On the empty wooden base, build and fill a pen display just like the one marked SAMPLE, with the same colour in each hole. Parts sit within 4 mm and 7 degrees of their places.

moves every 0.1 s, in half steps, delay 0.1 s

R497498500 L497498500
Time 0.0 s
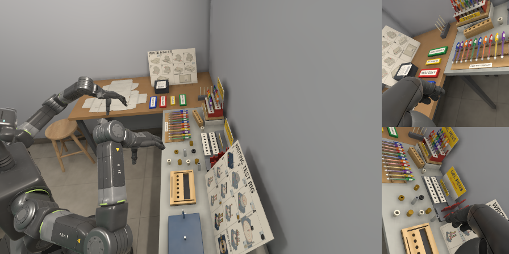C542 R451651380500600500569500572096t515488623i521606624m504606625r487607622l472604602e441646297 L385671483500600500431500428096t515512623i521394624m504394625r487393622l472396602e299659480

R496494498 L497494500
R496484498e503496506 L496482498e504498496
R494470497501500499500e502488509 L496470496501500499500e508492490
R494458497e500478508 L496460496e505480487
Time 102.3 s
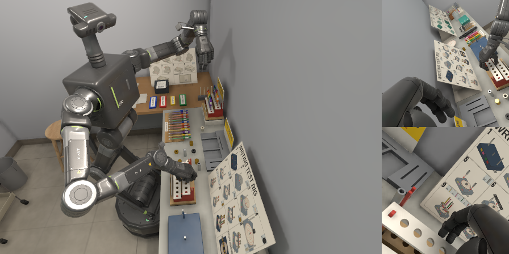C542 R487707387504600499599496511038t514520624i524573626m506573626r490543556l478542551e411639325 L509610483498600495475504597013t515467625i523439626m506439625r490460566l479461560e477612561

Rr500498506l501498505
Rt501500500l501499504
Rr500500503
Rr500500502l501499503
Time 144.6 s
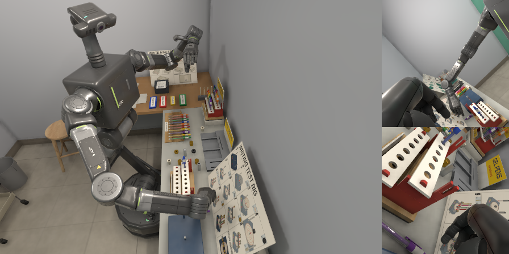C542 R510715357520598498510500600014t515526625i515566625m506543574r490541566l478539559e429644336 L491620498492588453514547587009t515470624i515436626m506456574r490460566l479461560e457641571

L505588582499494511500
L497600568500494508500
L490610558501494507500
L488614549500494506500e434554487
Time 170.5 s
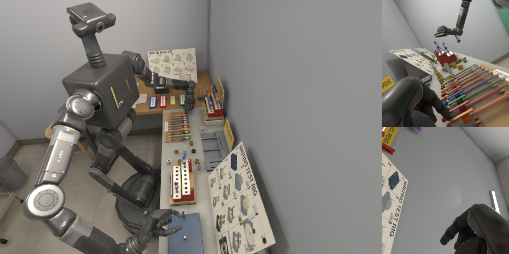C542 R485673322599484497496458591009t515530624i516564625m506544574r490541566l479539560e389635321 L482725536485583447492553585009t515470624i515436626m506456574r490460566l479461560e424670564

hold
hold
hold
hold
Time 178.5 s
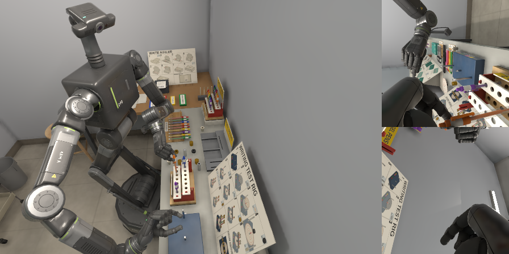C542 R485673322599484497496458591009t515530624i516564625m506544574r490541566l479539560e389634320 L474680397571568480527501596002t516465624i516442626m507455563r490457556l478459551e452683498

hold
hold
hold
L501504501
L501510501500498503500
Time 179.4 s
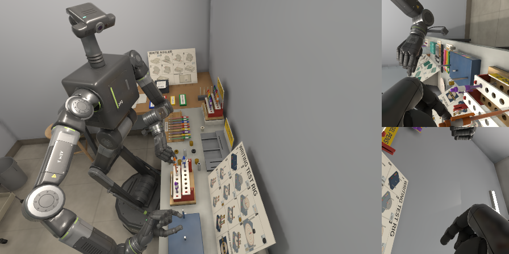C542 R485673322599484497496458591009t515530624i516564625m506544574r490541566l479539560e389634320 L474684398570568480526501597002t515465624i516442626m507455563r490457556l478459551e451684499

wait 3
L500498503
L500498503500498500500
hold
hold
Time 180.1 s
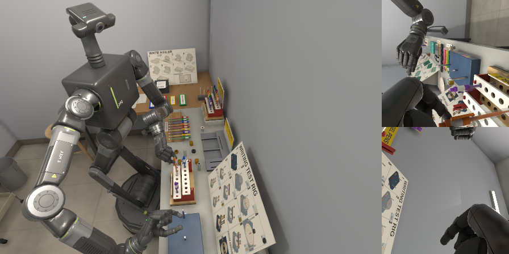C542 R485673322599484497496458591009t515530624i516564625m506544574r490541566l479539560e389634320 L474684398570568481525501597002t515465624i516442626m507455563r490457556l478459551e451684499

L500498503
L500502503
L500516503
L500534503
L500542503
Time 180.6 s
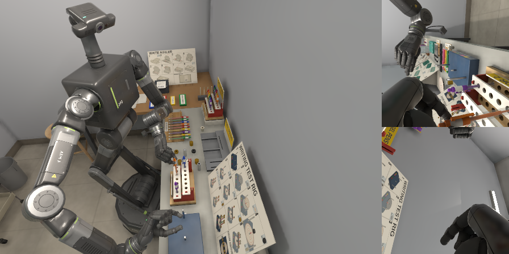C542 R485673322599484497496458591009t515530624i516564625m506544574r490541566l479539560e389634320 L474686398570569481525501597002t515465624i516442626m507455563r490457556l478459551e450684500

L500542503
L501534501
L501526501
L500520503
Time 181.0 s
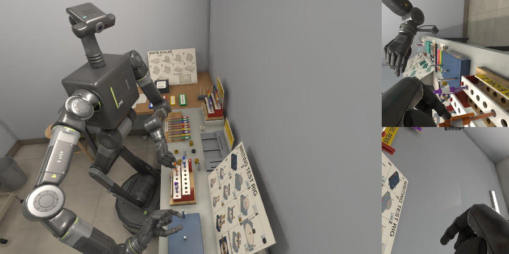C542 R485673322599484497496458591009t515530624i516564625m506544574r490541566l479539560e389634320 L474694398570568481525501597002t515465624i516442626m507455563r490457556l478459551e448686503

L500518503
hold
hold
hold
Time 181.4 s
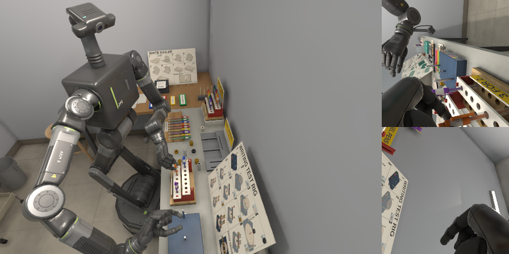C542 R485673322599484497496458591009t515530624i516564625m506544574r490541566l479539560e389634320 L474697398570568481525501597002t515465624i516442626m507455563r490457556l478459551e447686504

Lt500495498i501506498
Lt499500500i500501500
Lt500501500i500499500
Lt500501500i500498500
Lt501502500i500498500
Lt500502500i499497500
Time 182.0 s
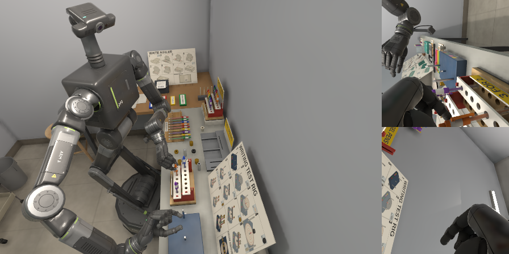C542 R485673322599484497496458591009t515530624i516564625m506544574r490541566l479539560e389634320 L474697398570568481525501597005t515467624i516441626m507455563r490457556l478459551e447686504

Lt500503500i499496500m500500501r500500501
Lt500502500m500499503r500502503l501502503
Lm500501506r500502506l500502505
Lm500503506r500501504
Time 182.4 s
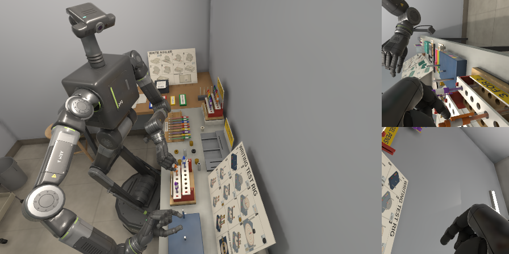C542 R485673322599484497496458591009t515530624i516564625m506544574r490541566l479539560e389634320 L474697398570568481525501597009t515470624i515437626m507455564r490458557l479459552e447686504

Lm500501506r500500502
Lm500500505r500500502l501500502
Lm500500502
Lm499500502r500500502
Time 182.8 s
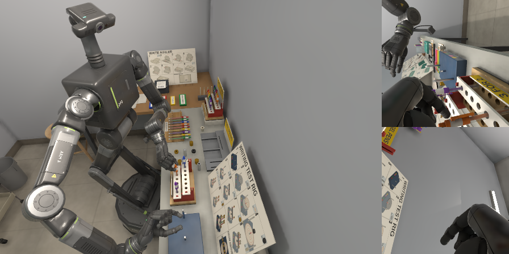C542 R485673322599484497496458591009t515530624i516564625m506544574r490541566l479539560e389634320 L474697398570568481525501597009t515470624i515436626m507456572r490459562l478461556e447686504

Lr500500502l500500502
L501488501r500500502
L501470501m500500501r500500502l500500502
L503454506497500506500
L502450514495500515500
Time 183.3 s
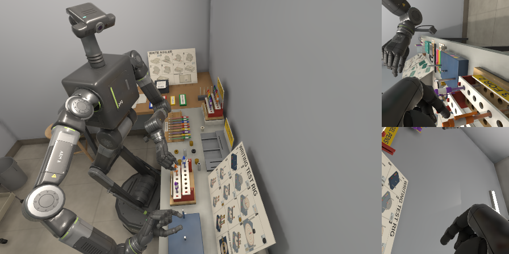C542 R485673322599484497496458591009t515530624i516564625m506544574r490541566l479539560e389634320 L474695398570568481525501597009t515470624i515436626m506457574r490459565l478461559e448686503

L505456523493502525500
L509468530490502534500
L510476534488500538500
L507480534488500538500
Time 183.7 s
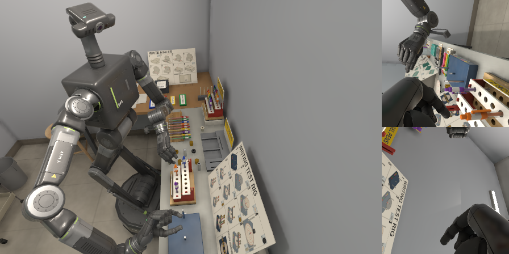C542 R485673322599484497496458591009t515530624i516564625m506544574r490541566l479539560e389634320 L474686401558578476525510596009t515470624i515436626m506457574r490459566l479461560e451684505

L508482536488500538500
L509482543487500536500
L511482560487500536500
L512486581488500535500e495492578
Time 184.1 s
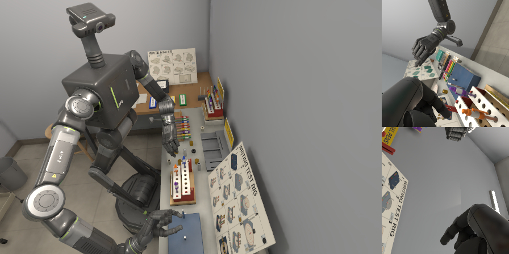C542 R485673322599484497496458591009t515530624i516564625m506544574r490541566l479539560e389634320 L475683409536588469520525595009t515470624i515436626m506457574r490459566l479461560e453683513

L514490601491500532500e489486594
L513494610493500525500e481478607
L513496612493500520500e478468612
L512500614495502518500e471460613
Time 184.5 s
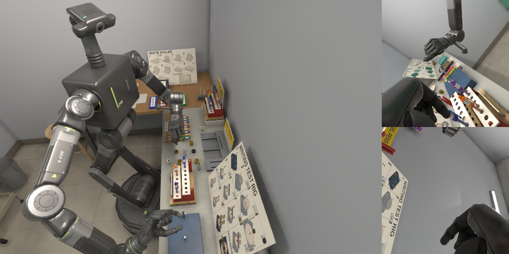C542 R485673322599484497496458591009t515530624i516564625m506544574r490541566l479539560e389634320 L477681428516591462514536592009t515470624i515436626m506457574r490459566l479461560e451680533

L512502614496502517500e467452609
L513500615495500515500e461446603
L513500615495500515500e457442596
L513502612496500517500e457442583
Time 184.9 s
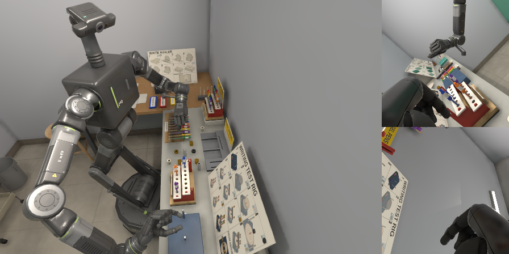C542 R485673322599484497496458591009t515530624i516564625m506544574r490541566l479539560e389634320 L478681451505591458509541591009t515470624i515436626m506457574r490459566l479461560e443670556

L513502615496500517500e453442570
L513502615496502517500
L512502614495502515500
L513502612495500515500
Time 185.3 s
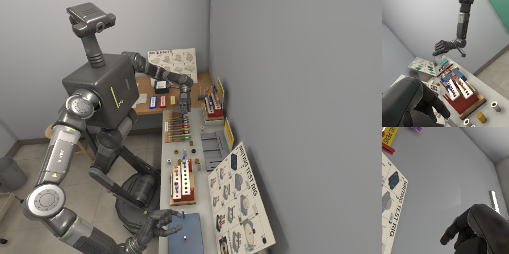C542 R485673322599484497496458591009t515530624i516564625m506544574r490541566l479539560e389634320 L480681475495589455505545589009t515470624i515436626m506457574r490459566l479461560e433658571

L512504614496500517500
L512504614496502517500
L512508614496502517500
L515514614496502517500
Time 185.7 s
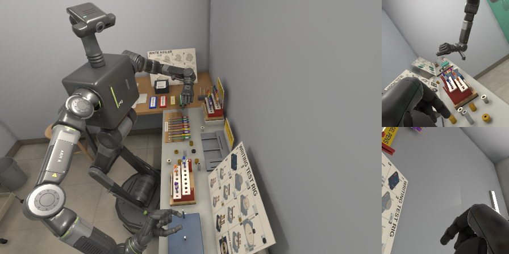C542 R485673322599484497496458591009t515530624i516564625m506544574r490541566l479539560e389634320 L482681498485586451500549587009t515470624i515436626m506457574r490459566l479461560e425651578

L513532607496502517500
L511554598498502515500e507500499
L507576585498500513500e515510492
L507590570498500510500e521524484
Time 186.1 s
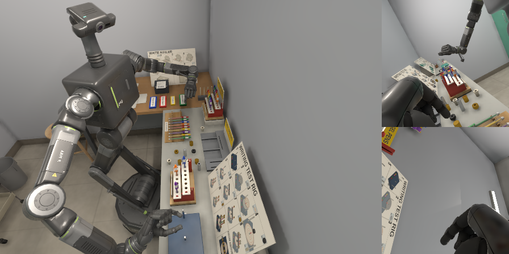C542 R485673322599484497496458591009t515530624i516564625m506544574r490541566l479539560e389634320 L484686520476582448495552585009t515470624i515436626m506457574r490459566l479461560e424650579

L505598553500502508500e525536474
L502598541501502507500e531538469
L502582526
L501562513
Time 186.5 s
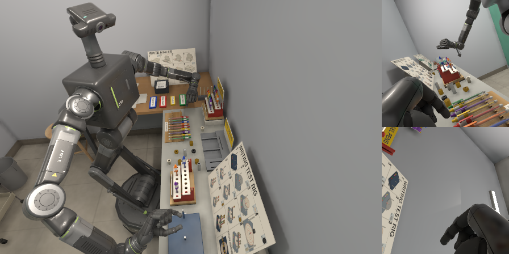C542 R485673322599484497496458591009t515530624i516564625m506544574r490541566l479539560e389634320 L485705532472580447492553584009t515470624i515436626m506457574r490459566l479461560e429656574

L500538503
L500516500
hold
hold
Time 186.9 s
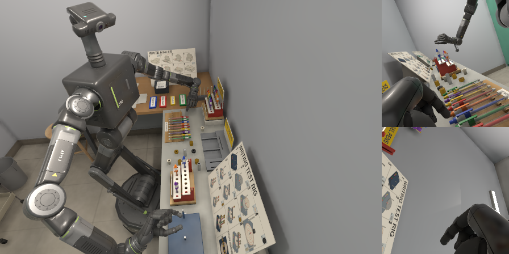C542 R485673322599484497496458591009t515530624i516564625m506544574r490541566l479539560e390634320 L485714534471580447492553585009t515470624i515436626m506457574r490459566l479461560e431660570

hold
hold
L500500500
hold
hold
L501500499
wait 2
L499516496
L496534490499500501500
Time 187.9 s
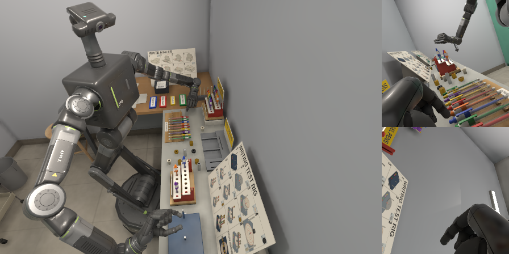C542 R485673322599484497496458591009t515530624i516564625m506544574r490541566l479539560e390634320 L485714534471580448492552585009t515470624i515436626m506457574r490459566l479461560e431660570

L494544484
L494540481
L492536483
L494526487
